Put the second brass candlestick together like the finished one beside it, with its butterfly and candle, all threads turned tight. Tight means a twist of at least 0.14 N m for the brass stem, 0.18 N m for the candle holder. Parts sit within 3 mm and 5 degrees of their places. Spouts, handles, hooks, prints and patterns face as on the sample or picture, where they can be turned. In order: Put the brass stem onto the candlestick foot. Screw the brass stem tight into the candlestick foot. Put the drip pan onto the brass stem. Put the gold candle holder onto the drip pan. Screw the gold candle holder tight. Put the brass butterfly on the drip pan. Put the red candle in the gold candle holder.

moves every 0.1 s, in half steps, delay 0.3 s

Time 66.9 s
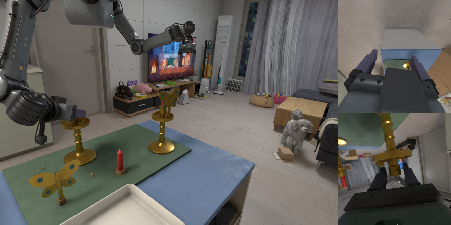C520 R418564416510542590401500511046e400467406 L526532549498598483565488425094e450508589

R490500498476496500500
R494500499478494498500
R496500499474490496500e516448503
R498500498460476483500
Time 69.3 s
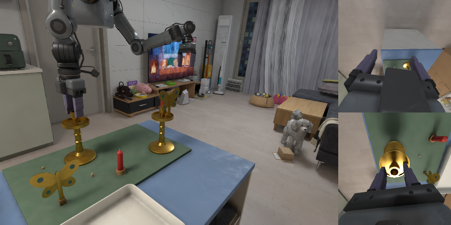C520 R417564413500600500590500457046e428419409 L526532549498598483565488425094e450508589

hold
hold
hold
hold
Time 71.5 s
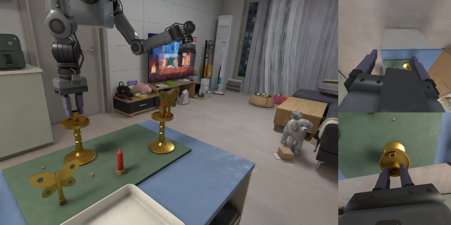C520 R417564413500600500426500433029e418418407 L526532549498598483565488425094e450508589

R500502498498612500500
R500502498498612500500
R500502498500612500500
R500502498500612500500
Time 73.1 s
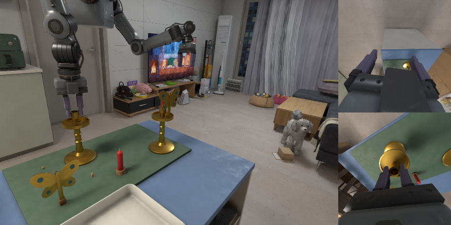C520 R417564413500600500588500547029e406420405 L526532549498598483565488425094e450508589

hold
R500502500500500500511
R500502500500498500500
R500502500500494500500
R500502500500486500500
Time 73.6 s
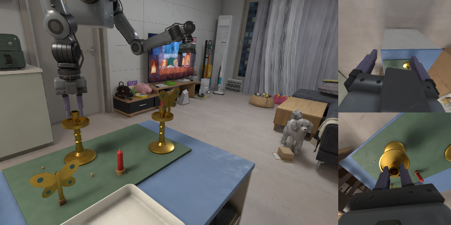C520 R417564413500600500589500545029e406420405 L526532549498598483565488425094e450508589

R500502500500476500500
R500502502500454500500
R500500502500432500500
R500500500500410500500
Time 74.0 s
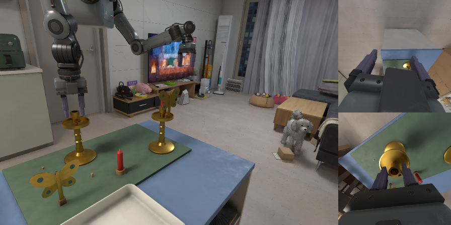C520 R417564413500600500586500552040e406420405 L526532549498598483565488425094e450508589

R500500500500392500500
R498500500500384500500
R500500500500384500500
R500500500500384500500
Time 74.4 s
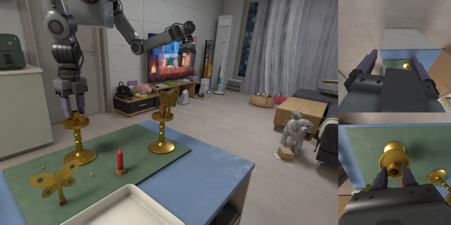C520 R417564413500600500533500594040e408420405 L526532549498598483565488425094e450508589

R500500500500384500500
R500500500500384500500
R502500500500382500500
R500500500500382500500
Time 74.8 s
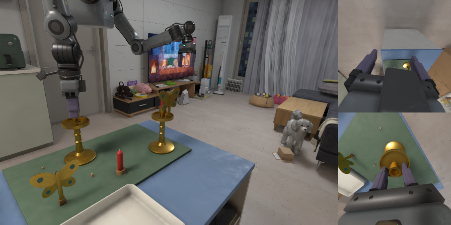C520 R417564413500600500447500585040e411419406 L526532549498598483565488425094e450508589

R500500500500384500500
R500500500500384500500e522500502
R500500500500382498500
R500500498500382498500
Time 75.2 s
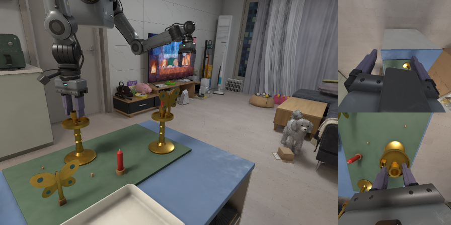C520 R417564413500600500403500522040e413419406 L526532549498598483565488425094e450508589

R500502500500384500500
R500500500498384500500
R500500500500384500500
R498500500500384500500
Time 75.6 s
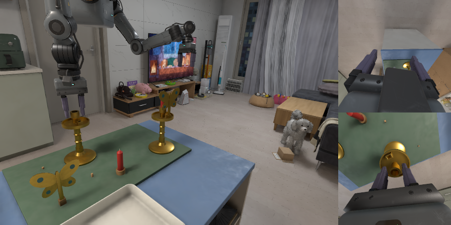C520 R417564413500600500422500438040e417419406 L526532549498598483565488425094e450507589

R500500500500384500500
R500500500500384500500
R502500500500382500500
R500500500500382500500
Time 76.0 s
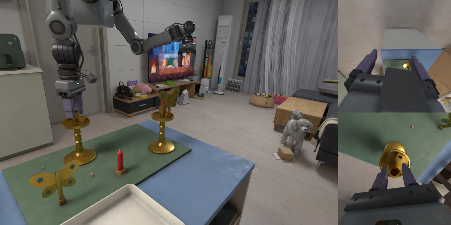C520 R417564413500600500500500400040e421419407 L526532549498598483565488425094e450507589

R500500500500392500500e523502506
R498500500500434500500
R500500500500478500500
R500500500500496500500
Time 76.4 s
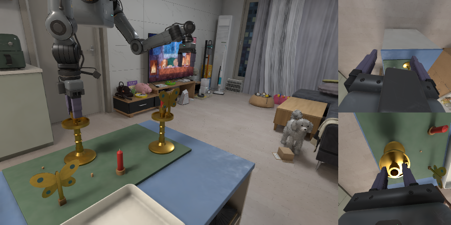C520 R417564413500600500583500444040e426419408 L526532549498598483565488425094e450508589

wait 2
R500500500500502500480
R500500500500506500500
R500500500500514500500
R500500500500522500500
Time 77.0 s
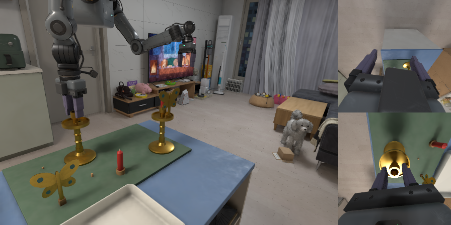C520 R417564413500600500588500453040e427420408 L526532549498598483565488425094e450508589

R500500500500542500500
R500500500500566500500
R500500500500590500500
R500500500500608500500
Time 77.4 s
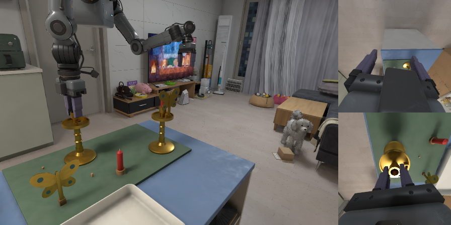C520 R417564413500600500581500441029e425419408 L526532549498598483565488425094e450508589

R500500500500616500500
R502502500500618500500
R500502500500616498500
R500502500500616498500
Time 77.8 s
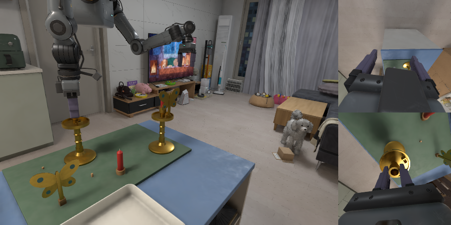C520 R417565413500600500521500402029e422419407 L526532549498598483565488425094e450508589

R502502500500618500500
R500502498500618500500
R500502498500616500500
R500502498500616500500
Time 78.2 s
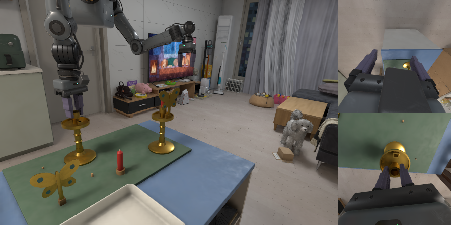C520 R417565413500600500437500422029e418419406 L526532549498598483565488425094e450508589

R500502498500618500500
R500502498500618500500
R500502498500616500500
R500502498500616500500
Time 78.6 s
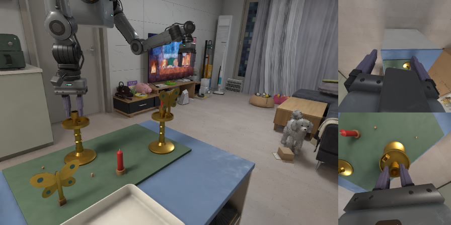C520 R417565413500600500401500489029e415419406 L526532549498598483565488425094e450508589

R500502498500618500500
R500502498500618500500
R500502500500618500500
R498502500500616500500
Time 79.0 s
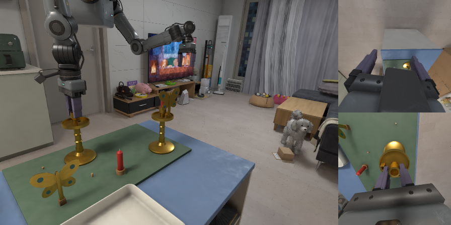C520 R417565413500600500438500578029e411420405 L526532549498598483565488425094e450508589

R498502500500616500500
R500502500500618500500
R500502500500618500500
R500502500500608500500
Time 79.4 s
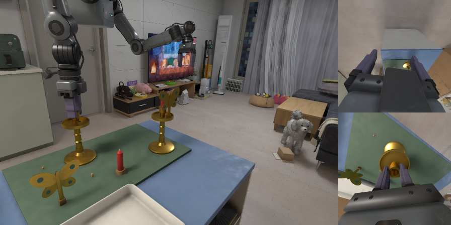C520 R417565413500600500523500597029e408420405 L526532549498598483565488425094e450508589

R500502500500568500500
hold
hold
hold
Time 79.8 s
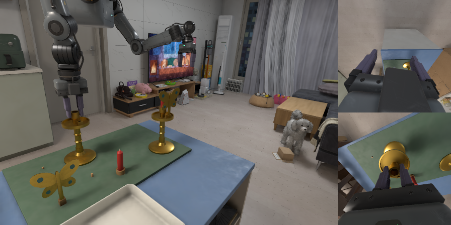C520 R417565413500600500587500550029e406420405 L526532549498598483565488425094e450508589

R500502500500498500511
R500502500500494500500
R500502500500486500500
R500502500500476500500
R500502500500456500500
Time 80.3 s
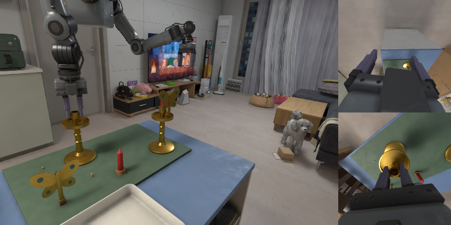C520 R417565413500600500589500546029e406420405 L526532549498598483565488425094e450508589

R500500500500434500500
R500500500500410500500
R500500500500392500500
R498500500500384500500
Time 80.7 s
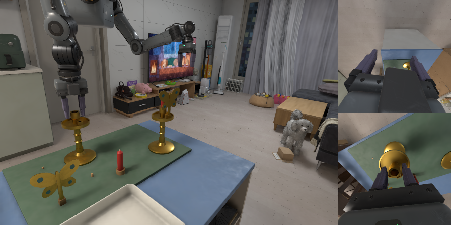C520 R417565413500600500573500568040e407421405 L526532549498598483565488425094e450508589

R500498500500384500500
R500498498500384500500
R500500500500382498500
R500500500500382500500
